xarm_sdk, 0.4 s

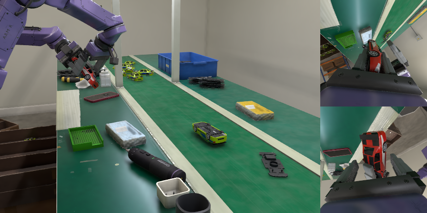R 519 -231 204, 1 64 -77, -99 10 7, 94. L 519 -223 201, -13 -83 -55, 63 -50 60, 38. Camera -355 -985 419, 85 43 -31, 45 -89 -1
right.set_servo_cartesian([519.0, -231.4, 203.8, 174.8, 39.6, -98.8])
right.set_gripper_position(850)
left.set_servo_cartesian([518.8, -223.2, 201.2, 132.6, 35.8, 19.4])
left.set_gripper_position(343)

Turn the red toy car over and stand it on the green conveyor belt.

right.set_servo_cartesian([517.9, -230.7, 200.2, 179.2, 49.3, -99.2])
left.set_servo_cartesian([518.8, -223.1, 202.3, 123.2, 2.2, -7.0])
left.set_gripper_position(0)
